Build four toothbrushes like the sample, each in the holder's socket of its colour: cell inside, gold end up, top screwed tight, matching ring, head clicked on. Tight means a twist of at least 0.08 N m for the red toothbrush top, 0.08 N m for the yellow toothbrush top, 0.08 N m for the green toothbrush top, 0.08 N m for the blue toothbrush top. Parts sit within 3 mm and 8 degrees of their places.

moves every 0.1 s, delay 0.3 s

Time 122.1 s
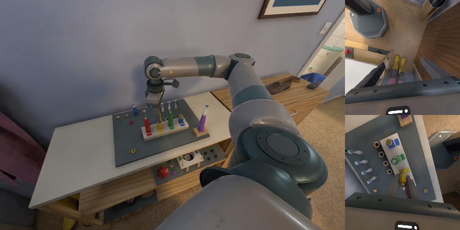C544 R482619366500600500484500401025e566556377 L341585220500600500428500430128e372503141 E456544

R501509500
R501506500
R501504499
R501504499
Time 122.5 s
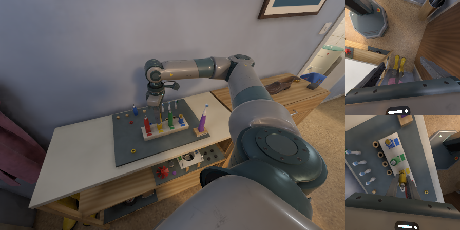C544 R482623366500600500484500401025e567558377 L341585220500600500428500430128e372503141 E456544

R501504499
R501503499
R501502500
hold
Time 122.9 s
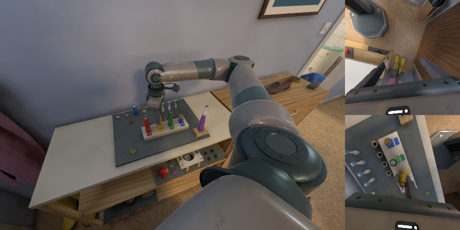C544 R482624366500600500484500401025e567559377 L341585220500600500428500430128e372503141 E456544

hold
R501500500500514500500
R501500499500530500500
R501500499500549500500
R501500499500560500500e498501500
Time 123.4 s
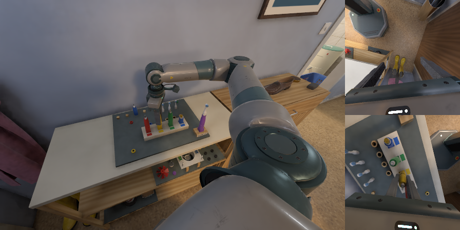C544 R482625367500600500481500402025e567559377 L341585220500600500428500430128e372503141 E456544

R501500499500567500500
R501500499500569500500
R501500499500570500500e498500501
R501500499500570500500
